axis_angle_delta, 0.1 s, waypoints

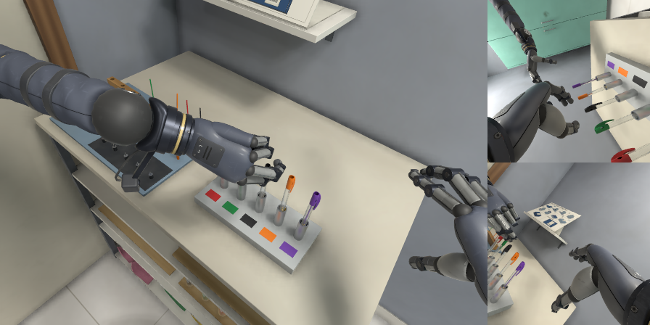R 537 -257 240, 55 49 -68, 50 46 73, 96, tips 15 -12 123, 21 106 124, 4 106 125, -13 107 122, -28 104 102. L 518 -16 205, 89 -13 -45, 15 99 1, 40, tips 15 -20 125, 24 -74 126, 7 -77 125, -9 -40 66, -21 -39 59. Base. Camera 214 -182 553, 58 38 -72, 61 -79 8

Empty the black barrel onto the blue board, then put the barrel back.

right position: 0.0 0.0 -0.1; thumb: 0.0 0.0 0.0; index: 0.0 0.0 0.0; middle: 0.0 0.0 0.0; ring: 0.0 0.0 0.0; little: 0.0 0.0 0.0
left position: 0.6 -0.1 0.0; rotation: 0.18 0.98 -0.09 13.6; gripper: 3.3; thumb: 0.0 -0.2 0.0; index: 0.0 0.4 0.0; middle: 0.0 0.5 0.0; ring: 0.0 0.0 0.0; little: 0.0 0.0 0.0
base: 0.0 0.0 0.0
